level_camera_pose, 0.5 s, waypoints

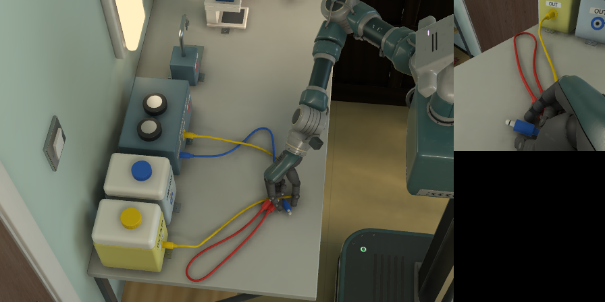R 78 1721 917, 19 77 -61, -95 -1 -30, 11, tips 15 28 124, 15 65 126, 6 44 74, -10 40 66, -22 39 60. Base. Camera 1736, -4 85 53, 100 4 0
R520930479519577439405499470011t500500500i500500500m500500500r500500500l500500500 B500500500

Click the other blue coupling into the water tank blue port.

R519931480519577439405500470000t500507500i502488499
